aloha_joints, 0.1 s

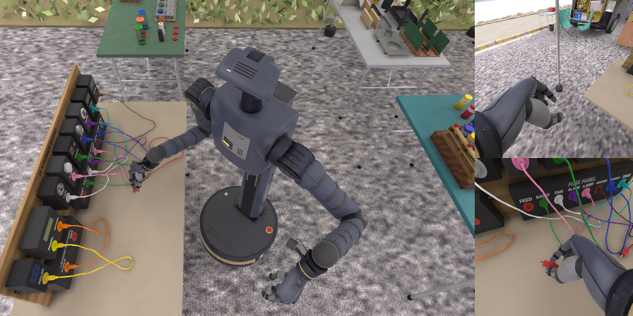R joints -17 10 7 124 -8 -77 95, 421 -328 864, 49 30 -81, 16 -95 -26, 3, tips 16 34 125, 16 60 126, 7 45 64, -10 43 57, -22 41 51. L joints -23 52 48 130 74 -77 43, 402 393 1115, 18 -49 -85, -94 -35 0, 14, tips 15 -26 125, 15 -67 125, 7 -43 74, -10 -40 66, -21 -39 60. Torso joints 782. Base. Camera 625 393 2057, -46 -34 -82, -66 75 6
[-0.409, 0.909, 0.835, 2.263, 1.298, -1.350, 0.743, 0.14, 0.015, -0.026, 0.125, 0.015, -0.067, 0.125, 0.007, -0.043, 0.074, -0.010, -0.040, 0.066, -0.021, -0.039, 0.060, -0.298, 0.179, 0.114, 2.167, -0.137, -1.350, 1.659, 0.03, 0.016, 0.034, 0.125, 0.016, 0.060, 0.126, 0.007, 0.045, 0.064, -0.010, 0.043, 0.057, -0.022, 0.041, 0.051, 0.782, 0.000, 0.000, 0.000]

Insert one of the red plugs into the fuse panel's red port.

[-0.409, 0.910, 0.835, 2.262, 1.300, -1.351, 0.744, 0.14, 0.015, -0.026, 0.125, 0.015, -0.067, 0.125, 0.006, -0.043, 0.075, -0.010, -0.040, 0.066, -0.021, -0.039, 0.059, -0.204, 0.168, 0.027, 2.086, -0.329, -1.428, 1.926, 0.00, 0.017, 0.043, 0.122, 0.017, 0.051, 0.123, 0.007, 0.045, 0.064, -0.010, 0.043, 0.057, -0.021, 0.041, 0.052, 0.782, 0.000, 0.000, 0.000]
